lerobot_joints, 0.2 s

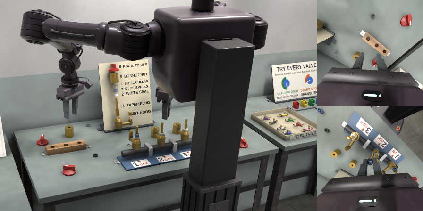R joints 91 12 -111 123 -72 -10 155, 278 -16 170, 0 -1 -100, -70 72 -1, 16. L joints 99 61 -123 103 -64 -1 -16, 441 328 154, 0 0 -100, -56 83 0, 37. Torso joints 846. Base. Camera -1121 741 896, 82 -42 -40, -43 -90 6
{"right_j1.pos": 91.4, "right_j2.pos": 12.1, "right_j3.pos": -111.4, "right_j4.pos": 122.6, "right_j5.pos": -71.7, "right_j6.pos": -10.4, "right_j7.pos": 154.5, "right_grip.pos": 15, "left_j1.pos": 99.5, "left_j2.pos": 61.2, "left_j3.pos": -123.3, "left_j4.pos": 103.0, "left_j5.pos": -64.4, "left_j6.pos": -1.1, "left_j7.pos": -16.1, "left_grip.pos": 33, "t1.pos": 846.4, "forward.pos": 0.0, "left.pos": 0.0, "turn_left.pos": 0.0}

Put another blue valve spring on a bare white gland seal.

{"right_j1.pos": 91.1, "right_j2.pos": 7.8, "right_j3.pos": -110.4, "right_j4.pos": 121.7, "right_j5.pos": -72.1, "right_j6.pos": -9.9, "right_j7.pos": 158.0, "right_grip.pos": 11, "left_j1.pos": 100.1, "left_j2.pos": 61.3, "left_j3.pos": -123.0, "left_j4.pos": 103.3, "left_j5.pos": -65.1, "left_j6.pos": -0.8, "left_j7.pos": -15.9, "left_grip.pos": 33, "t1.pos": 841.7, "forward.pos": 0.2, "left.pos": 0.1, "turn_left.pos": 0.0}
